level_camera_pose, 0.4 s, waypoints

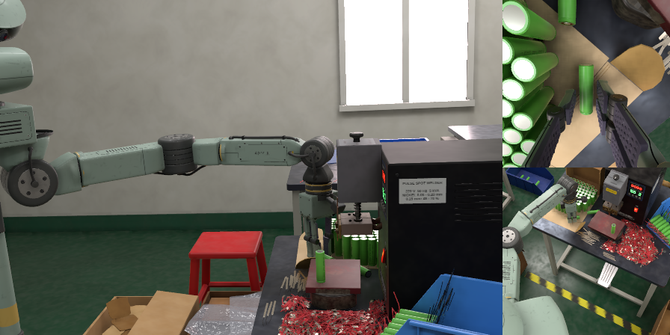R 142 502 1352, 0 100 -2, -85 -1 -52, 27. Camera 529, -1 21 98, 100 6 0
R536626588500600498415499448027

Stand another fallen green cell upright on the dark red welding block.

R539626583498600501415498448027
